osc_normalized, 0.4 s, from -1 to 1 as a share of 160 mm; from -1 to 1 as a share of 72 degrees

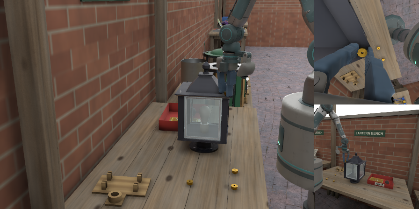R 389 -160 303, 0 -1 -100, -81 58 -1, 22. Base. Camera 169 1272 684, 34 -90 -29, -94 -35 -1

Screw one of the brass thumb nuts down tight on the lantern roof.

[0.054, 0.023, -0.001, 0.002, -0.001, -0.662, 0.59, 0.000, 0.000, 0.000]
